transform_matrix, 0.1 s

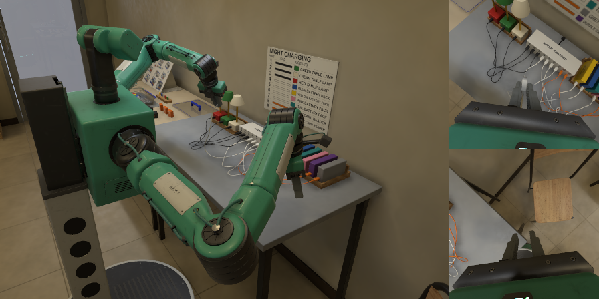R 427 -486 216, 21 -14 -97, -57 -82 0, 25. L 540 145 265, 43 26 -86, 50 -86 -1, 12. Base. Camera -145 -1023 723, 47 76 -45, 85 -52 1
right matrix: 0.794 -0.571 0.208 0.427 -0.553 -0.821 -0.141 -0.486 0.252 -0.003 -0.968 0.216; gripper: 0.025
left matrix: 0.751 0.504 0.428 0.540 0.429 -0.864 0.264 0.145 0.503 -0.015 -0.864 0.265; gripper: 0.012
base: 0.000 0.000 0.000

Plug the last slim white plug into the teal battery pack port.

right matrix: 0.794 -0.571 0.209 0.427 -0.553 -0.821 -0.141 -0.486 0.252 -0.003 -0.968 0.216
left matrix: 0.791 0.418 0.446 0.541 0.358 -0.908 0.217 0.088 0.496 -0.012 -0.868 0.272; gripper: 0.001
